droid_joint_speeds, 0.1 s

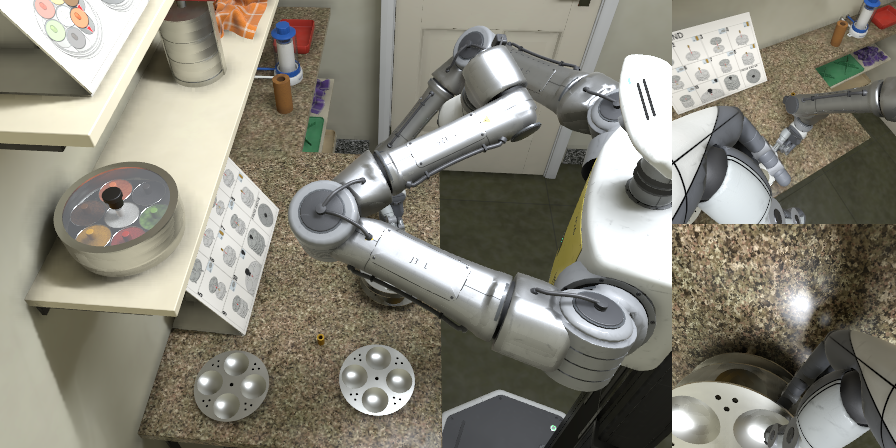R joints 68 53 -109 86 138 -44 68, 499 -211 935, -52 81 -28, 17 -23 -96, 3, tips 16 36 134, 17 65 135, 7 46 74, -11 43 68. L joints 94 18 -52 133 82 -96 152, 342 -195 1389, -37 -51 -78, -88 -7 47, 13, tips 15 -30 134, 16 -71 136, 7 -47 80, -11 -44 71. Torso joints 939. Base. Camera 221 687 2141, 28 -57 -77, -92 -40 -4

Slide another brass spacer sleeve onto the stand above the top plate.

[-0.01, 0.07, 0.05, -0.05, 0.01, -0.11, -0.06, 0.97, 0.000, 0.000, 0.000, 0.000, 0.000, 0.000, 0.000, 0.003, 0.011, 0.000, 0.000, 0.000, 0.00, 0.00, 0.00, 0.00, 0.00, 0.00, 0.00, 0.87, 0.000, 0.000, 0.000, 0.000, 0.000, 0.000, 0.000, 0.000, 0.000, 0.000, 0.000, 0.000, 0.000, 0.000, 0.000, 0.00]
